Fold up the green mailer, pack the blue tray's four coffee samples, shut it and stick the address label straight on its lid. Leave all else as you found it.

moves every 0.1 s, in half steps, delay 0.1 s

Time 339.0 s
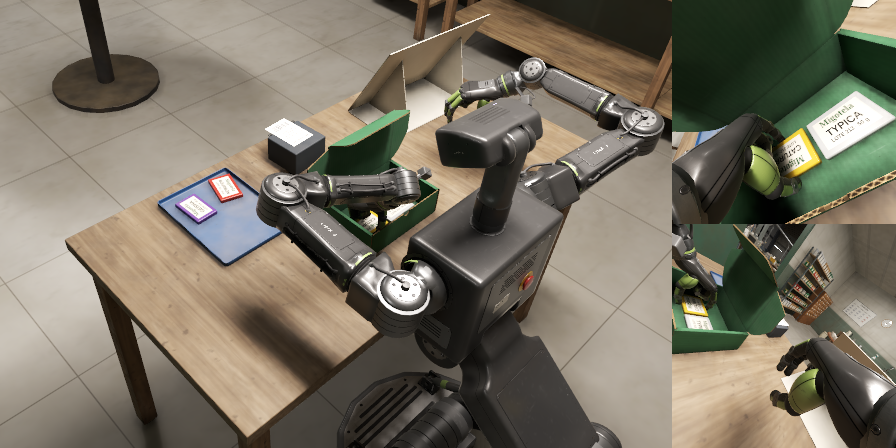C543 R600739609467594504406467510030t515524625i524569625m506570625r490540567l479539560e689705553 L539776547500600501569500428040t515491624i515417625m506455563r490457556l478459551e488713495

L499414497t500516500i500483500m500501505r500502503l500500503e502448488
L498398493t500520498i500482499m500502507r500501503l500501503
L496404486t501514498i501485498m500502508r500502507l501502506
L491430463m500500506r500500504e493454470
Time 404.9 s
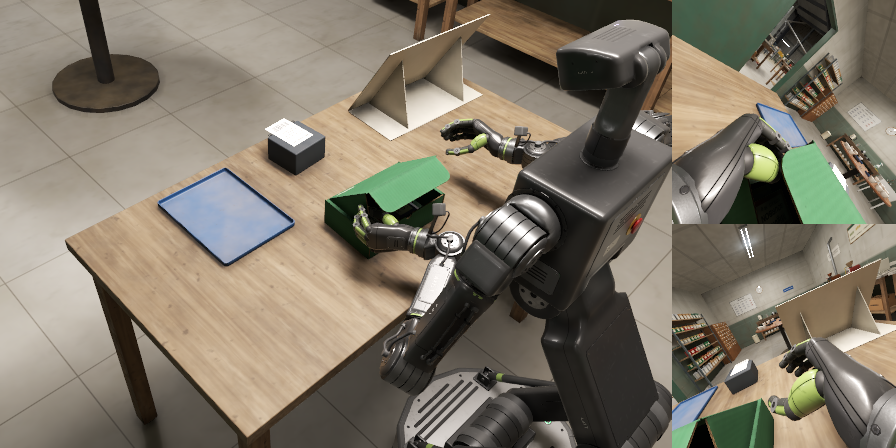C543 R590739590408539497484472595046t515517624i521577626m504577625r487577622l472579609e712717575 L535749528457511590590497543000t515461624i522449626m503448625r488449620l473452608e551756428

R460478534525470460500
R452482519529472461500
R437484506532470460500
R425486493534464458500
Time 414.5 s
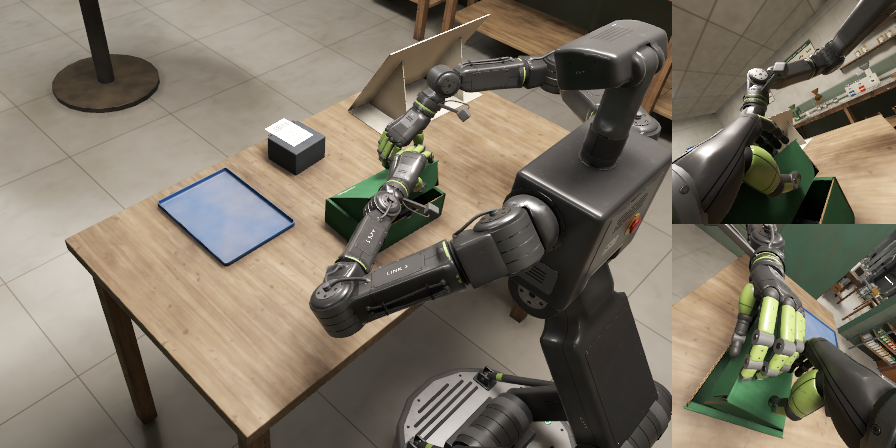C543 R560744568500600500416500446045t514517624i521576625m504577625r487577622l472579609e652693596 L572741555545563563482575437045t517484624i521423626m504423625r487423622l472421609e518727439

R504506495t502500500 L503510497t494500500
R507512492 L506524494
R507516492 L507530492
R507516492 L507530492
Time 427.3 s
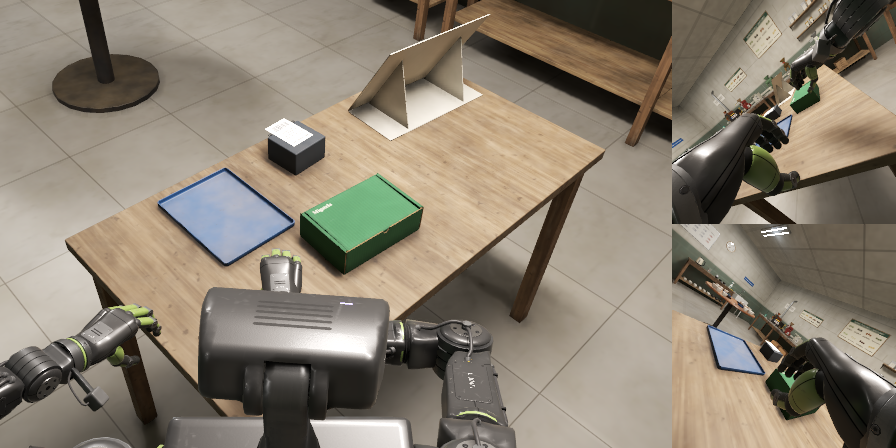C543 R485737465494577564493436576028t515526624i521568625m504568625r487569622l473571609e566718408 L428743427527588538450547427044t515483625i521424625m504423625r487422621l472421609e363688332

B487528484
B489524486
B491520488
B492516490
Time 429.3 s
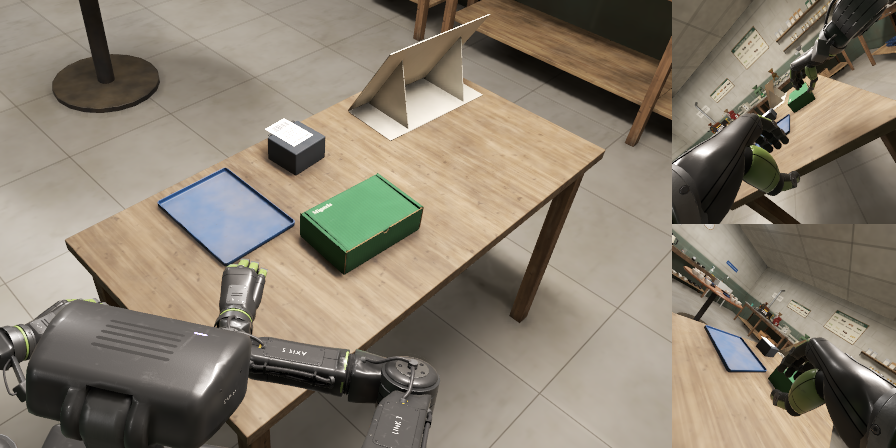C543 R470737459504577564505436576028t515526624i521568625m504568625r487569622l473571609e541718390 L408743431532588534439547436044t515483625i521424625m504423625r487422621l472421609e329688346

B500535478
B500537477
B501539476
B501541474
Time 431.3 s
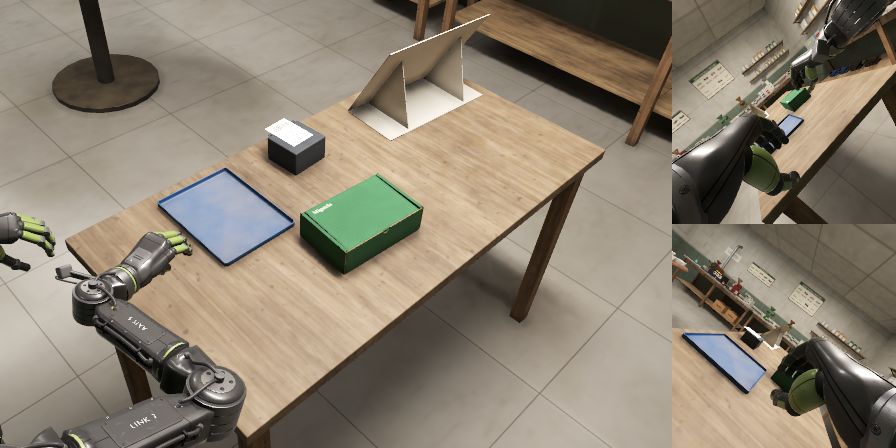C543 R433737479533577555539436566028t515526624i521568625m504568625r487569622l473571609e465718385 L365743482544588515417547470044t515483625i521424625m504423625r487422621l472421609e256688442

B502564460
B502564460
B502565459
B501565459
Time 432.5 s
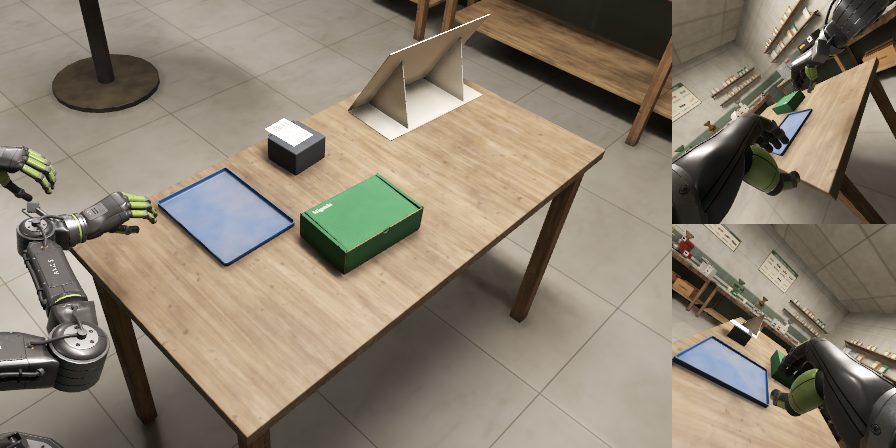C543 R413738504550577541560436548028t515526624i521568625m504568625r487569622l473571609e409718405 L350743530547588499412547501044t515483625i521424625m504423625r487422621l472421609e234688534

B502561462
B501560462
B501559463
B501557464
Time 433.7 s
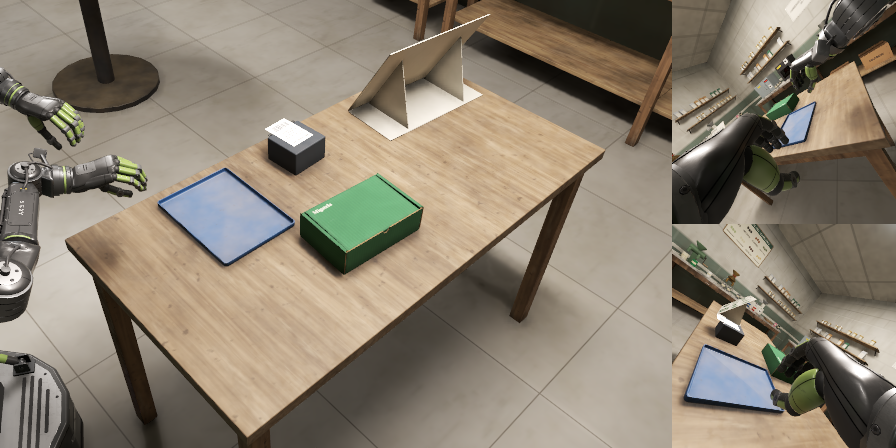C543 R404738531560577523572436527028t515526624i521568625m504568625r487569622l473571609e369718439 L353743576544588484417547529044t515483625i521424625m504423625r487422621l472421609e244688617

B500542474
B500540475
B500538476
B500536478
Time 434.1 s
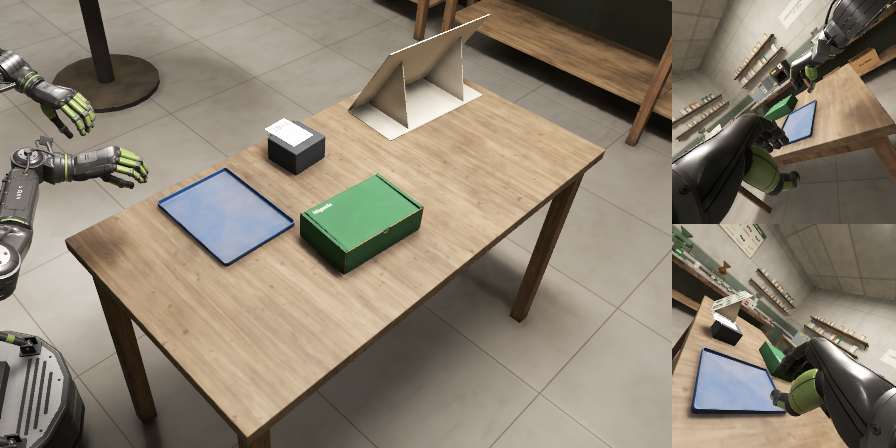C543 R403738540562577517574436520028t515526624i521568625m504568625r487569622l473571609e360718449 L356743589542588480420547537044t515483625i521424625m504423625r487422621l472421609e251688637

B500533479
B500531481
B500528482
B500526484
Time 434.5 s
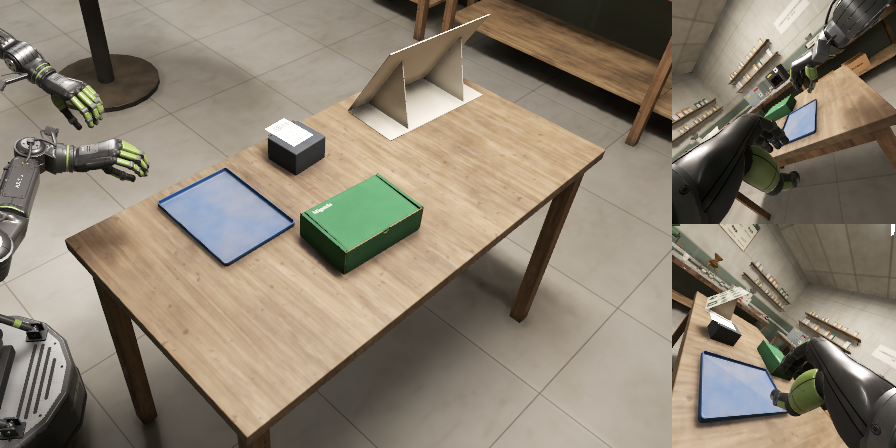C543 R403738545563577513575436515028t515526624i521568625m504568625r487569622l473571609e354718458 L359743598541588478422547542044t515483625i521424625m504423625r487422621l472421609e257688652

B500523485
B500521487
B500518489
B500515491
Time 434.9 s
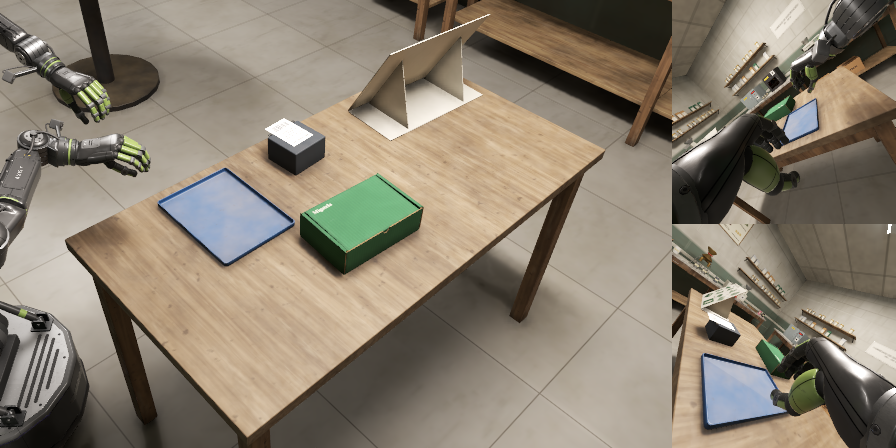C543 R403738549563577510576436512028t515526624i521568625m504568625r487569622l473571609e350718464 L362743604540588476424547545044t515483625i521424625m504423625r487422621l472421609e262688662

B500512492
B500510494
B500508495
B500505497
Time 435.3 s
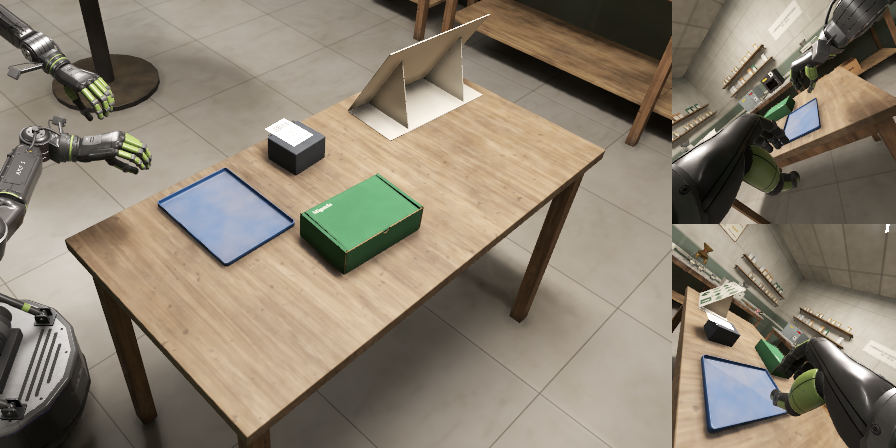C543 R403738551564577509576436510028t515526624i521568625m504568625r487569622l473571609e349718468 L363743607539588475425547547044t515483625i521424625m504423625r487422621l472421609e265688668

hold
B500502499
B501505497
B501509495
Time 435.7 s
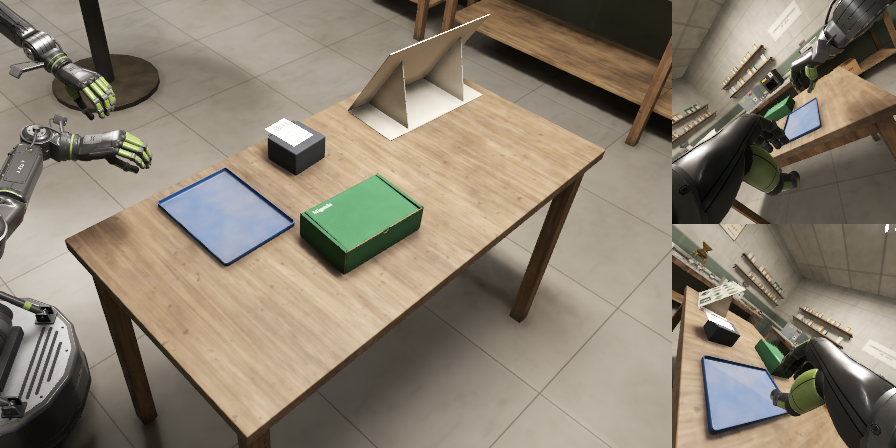C543 R403738552564577508576436509028t515526624i521568625m504568625r487569622l473571609e348718469 L364743608539588474426547548044t515483625i521424625m504423625r487422621l472421609e266688670

B501514493
B501518490
B502522488
B502526486
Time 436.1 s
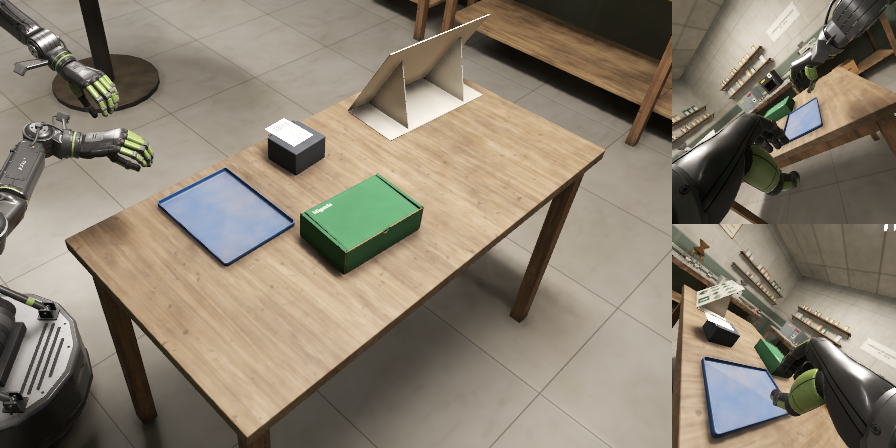C543 R404738555564577507576436508028t515526624i521568625m504568625r487569622l473571609e347718473 L365743611539588474427547549044t515483625i521424625m504423625r487422621l472421609e269688675

B502529485
B503532483
B503536481
B503539479
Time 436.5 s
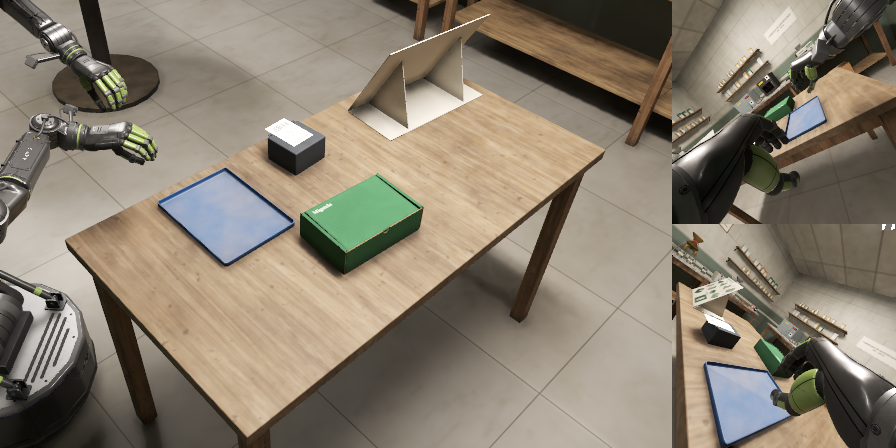C543 R405737561564577504577436504028t515526624i521568625m504568625r487569622l473571609e345718482 L369743619537588472429547553044t515483625i521424625m504423625r487422621l472421609e276688687

B504543477
B505546475
B505548474
B505551473
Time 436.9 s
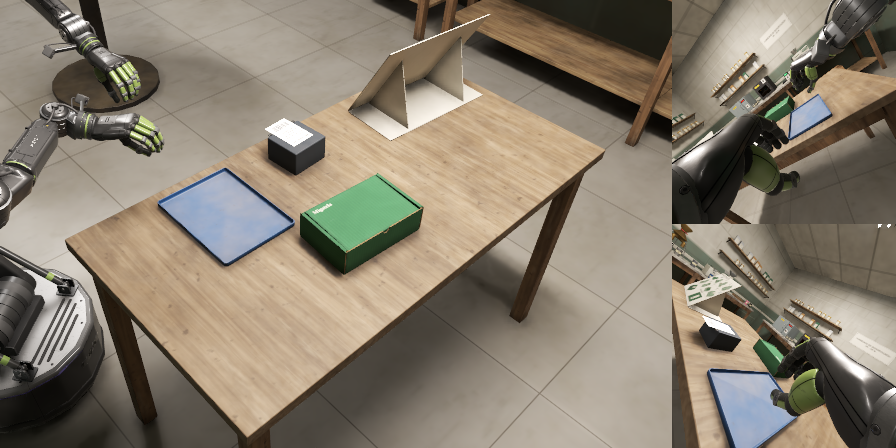C543 R408737569564577499577436499028t515526624i521568625m504568625r487569622l473571609e342718495 L376743630535588470433547557044t515483625i521424625m504423625r487422621l472421609e288688704

B505553472
B505555470
B505556469
B506558469
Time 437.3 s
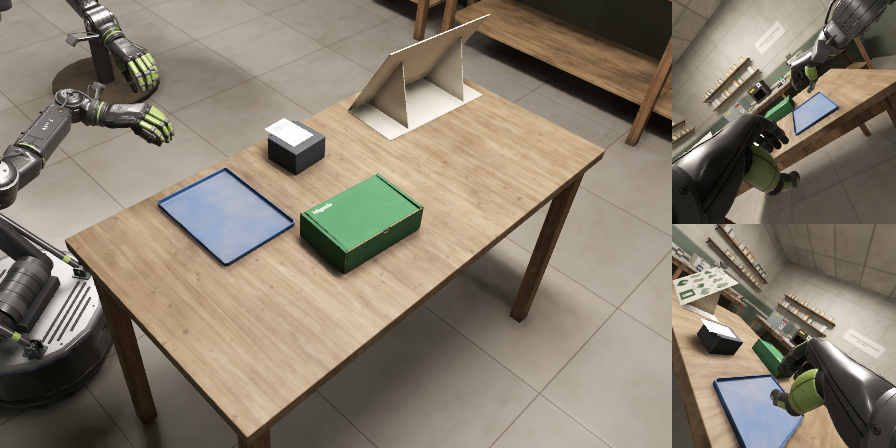C543 R412738580564577494576436492028t515526624i521568625m504568625r487569622l473571609e340718511 L386743643533588467438547563044t515483625i521424625m504423625r487422621l472421609e304688725

B506561468
B506562467
B506562466
B506563466
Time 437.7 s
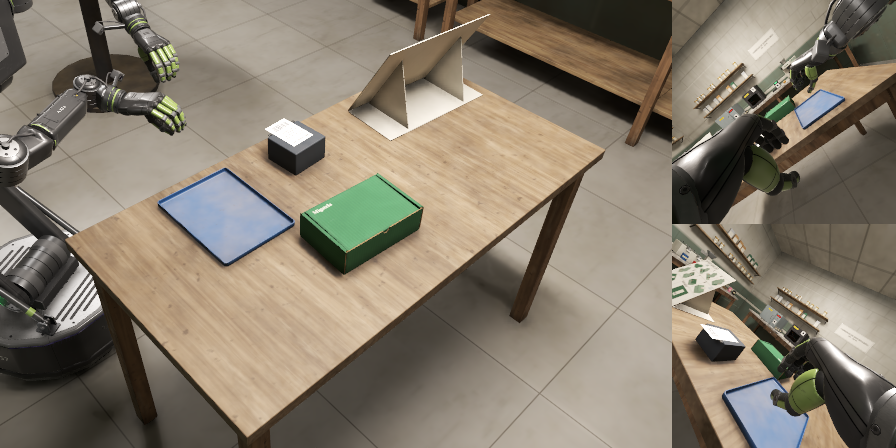C543 R417738590563577488575436486028t515526624i521568625m504568625r487569622l473571609e340718530 L396743655530588464443547568044t515483625i521424625m504423625r487422621l472421609e324688746

B506564466
B507564465
B507564465
B506563466
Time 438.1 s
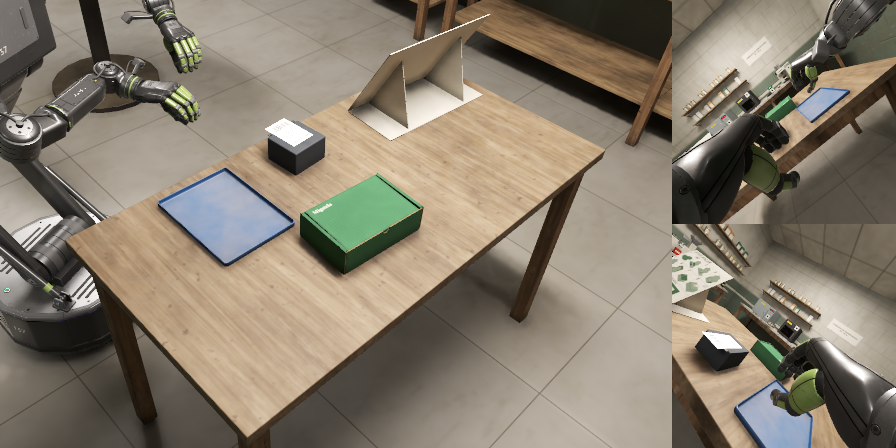C543 R424737601562577482573436478028t515526624i521568625m504568625r487569622l473571609e341718550 L410742668526588461451547573044t515483625i521424625m504423625r487422621l472421609e349688766

B506563466
B506562467
B506561468
B506559468
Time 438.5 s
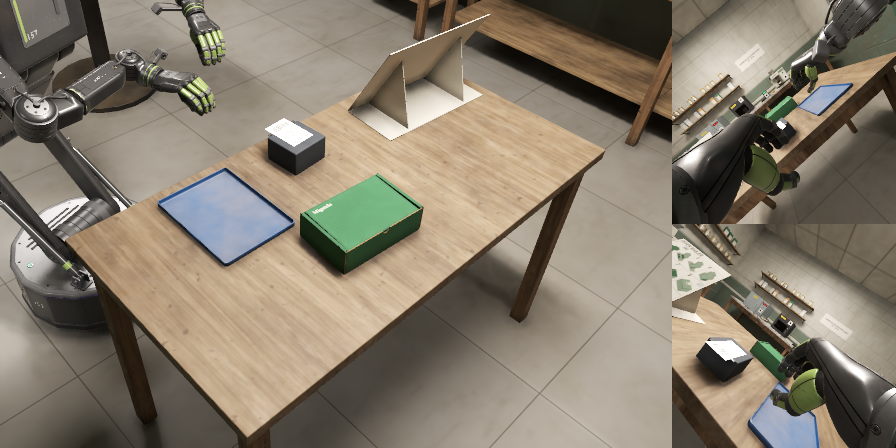C543 R434737613559577475570436470028t515526624i521568625m504568625r487569622l473571609e344718569 L427743681521588458460547579044t515483625i521424625m504423625r487422621l472421609e374688784

B506558468
B506556470
B505555471
B505552472
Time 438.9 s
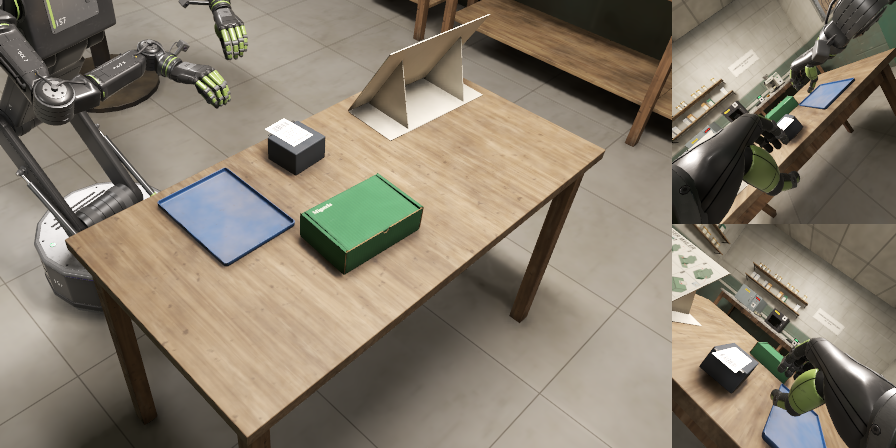C543 R441738621557577470568436464028t515526624i521568625m504568625r487569622l473571609e349718586 L441743689517588457466547582044t515483625i521424625m504423625r487422621l472421609e399688797

B505549473
B504547475
B504544477
B504541478
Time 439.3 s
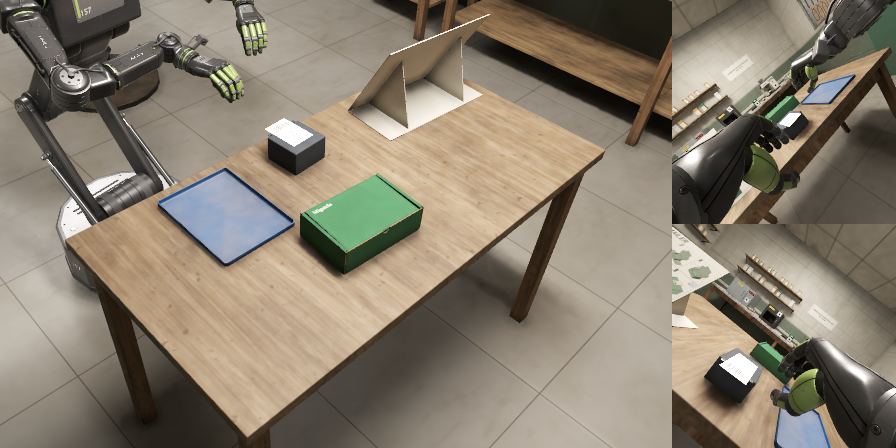C543 R450737628554577465564436459028t515526624i521568625m504568625r487569622l473571609e355718601 L455743696514588455473547584044t515483625i521424625m504423625r487422621l472421609e422688807

B503538480
B502534481
B503531483
B503527485
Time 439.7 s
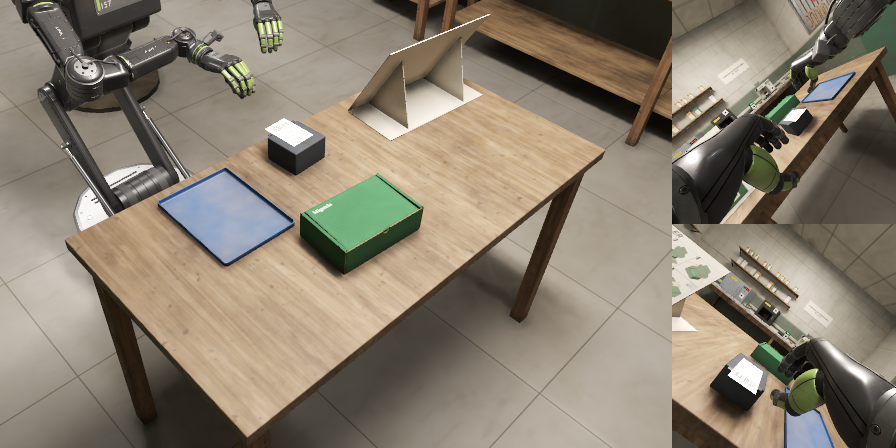C543 R457738634551577462561436454028t515526624i521568625m504568625r487569622l473571609e360718612 L468743702510588454479547586044t515483625i521424625m504423625r487422621l472421609e440688814

B502523488
B501519490
B501516492
B501512493
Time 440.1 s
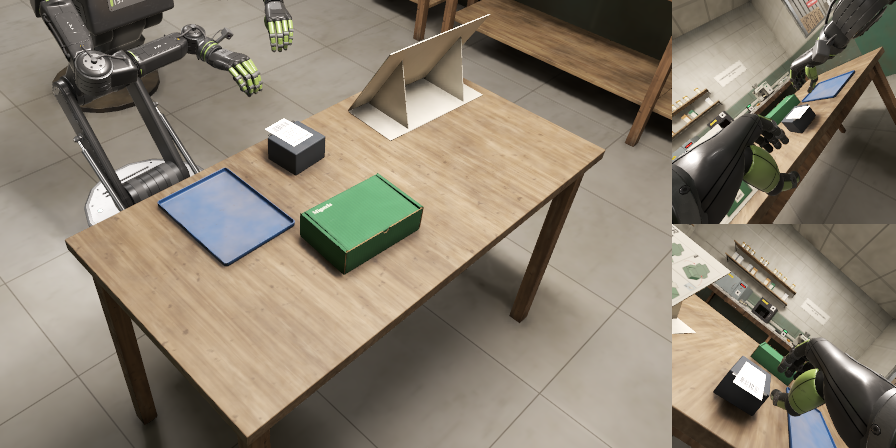C543 R461738636550577460560436452028t515526624i521568625m504568625r487569622l473571609e363718619 L474743704509588454482547587044t515483625i521424625m504423625r487422621l472421609e451688817

B500508496
hold
hold
hold
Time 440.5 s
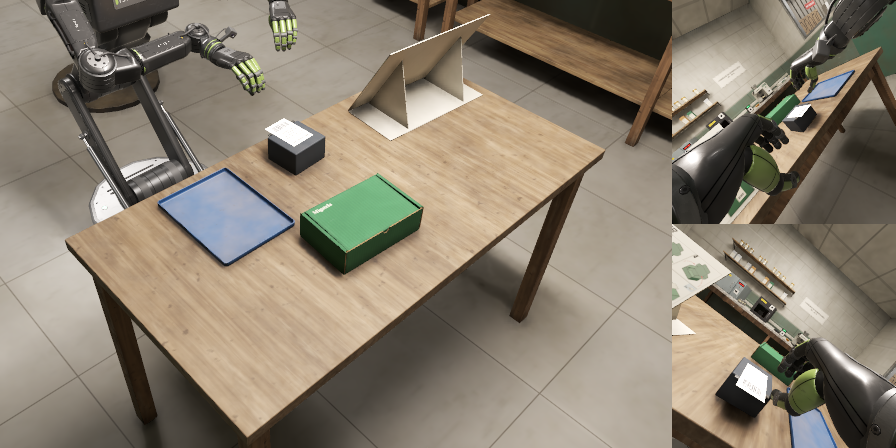C543 R463738638549577459559436451028t515526624i521568625m504568625r487569622l473571609e365718621 L477743705508588454484547587044t515483625i521424625m504423625r487422621l472421609e455688819

hold
hold
hold
hold
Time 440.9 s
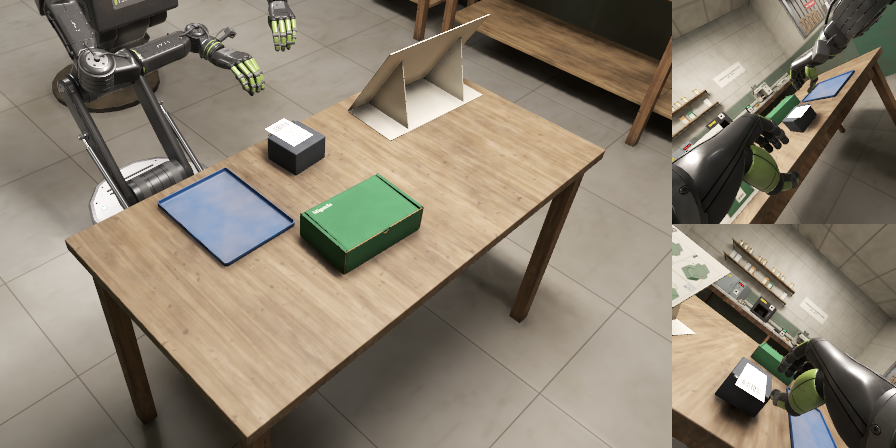C543 R463738638549577459559436451028t515526624i521568625m504568625r487569622l473571609e365718621 L477743705508588454484547587044t515483625i521424625m504423625r487422621l472421609e455688818

hold
R514520494500504500500
R533542489498506499500
R537552489495506494500
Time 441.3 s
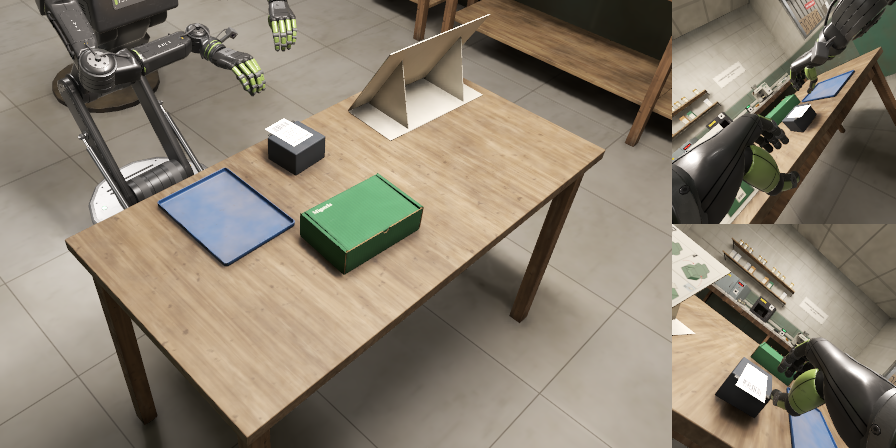C543 R464739637549577458558436450028t515526624i521568625m504568625r487569622l473571609e366719622 L477742705508588454484547587044t515483625i521424625m504423625r487422621l472421609e455688818

R528552490491506489500
R515552492480504477500e509532530
R506550495472502468500e505536531
R506542495474500471500
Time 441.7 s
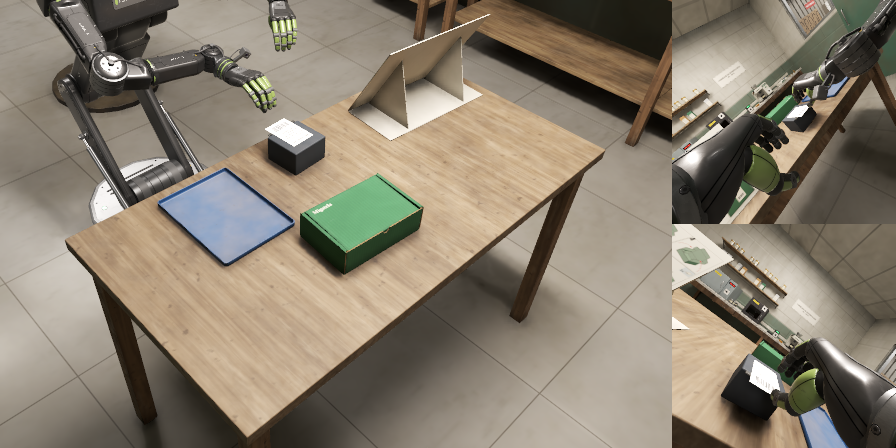C543 R472751635553569450550427453028t515526624i521568625m504568625r487569622l473571609e369725629 L477743705508588454484547587044t515483625i521424625m504423625r487422621l472421609e455688818

R509532492480498477500
R513516485487498488500
R516506482
R519498481
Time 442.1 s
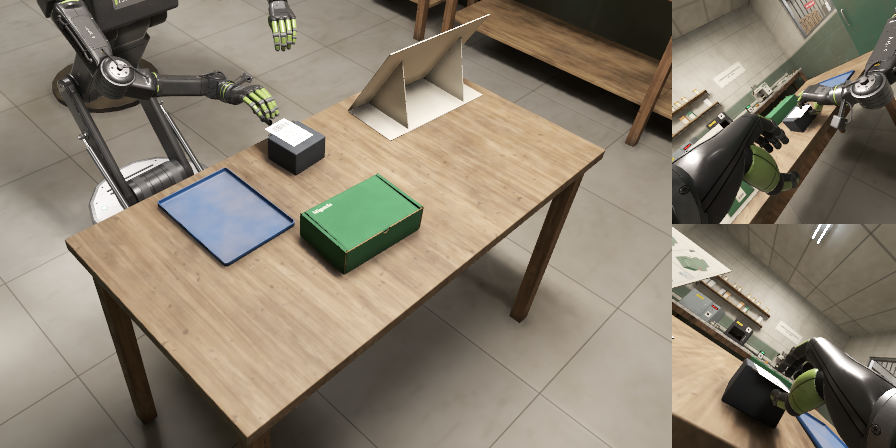C543 R474757633563551442537414465028t515526624i521568625m504568625r487569622l473571609e371731635 L477743705508588454484547587044t515483625i521424625m504423625r487422621l472421609e455688818

R518498483
R510498488
hold
hold
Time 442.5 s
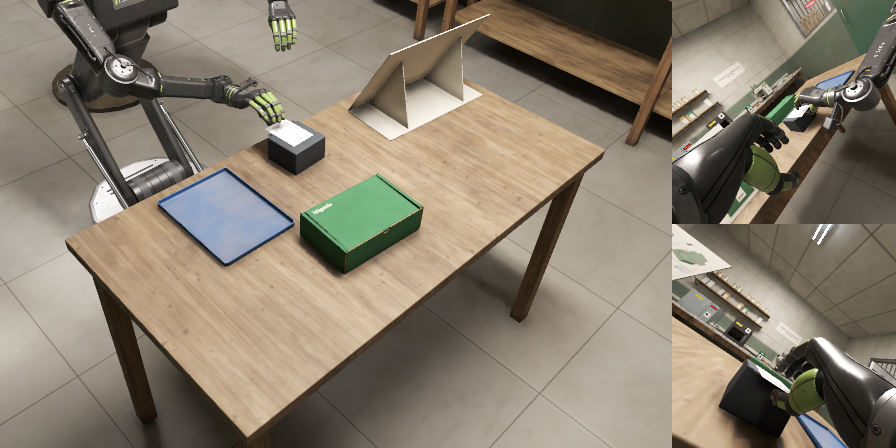C543 R478758629563550441537413466028t515526624i521568625m504568625r487569622l473571609e373730636 L477743705508588454484547587044t515483625i521424625m504423625r487422621l472421609e455688818

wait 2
R498500499t500504500i500495500m500495500r500495500l500495500
R498502499
Rt500504500i500495500m500495500r500495500l500495500
Rt500504500i500495500m500495500r500495500l500495500
